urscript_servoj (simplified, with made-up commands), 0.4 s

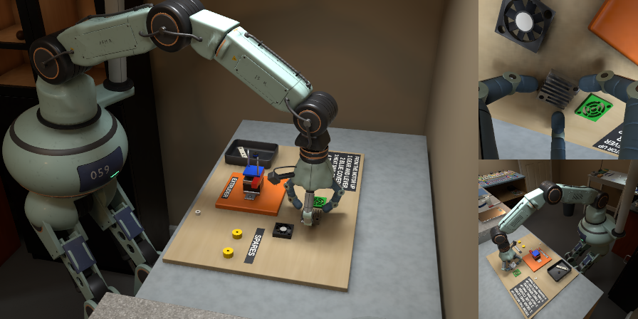R joints -11 57 57 0 58 -103, 620 139 27, -2 3 -100, -41 91 4, 53, tips 0 -34 136, 30 17 136, -30 17 136. Torso joints 251. Base. Camera 1110 -698 717, -56 67 -49, 78 63 -3
servoj([-0.1982, 0.9975, 0.9869, 0.0047, 1.0133, -1.7977])
rq_move(159)
set_thumb([0.000, -0.034, 0.136])
set_index([0.030, 0.017, 0.136])
set_middle([-0.030, 0.017, 0.136])
set_torso([0.251])
set_base([0.000, 0.000, 0.0000])

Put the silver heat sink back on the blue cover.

servoj([-0.1981, 1.0112, 0.9861, 0.0034, 0.9982, -1.7953])
set_index([0.031, 0.018, 0.136])
set_middle([-0.031, 0.018, 0.136])
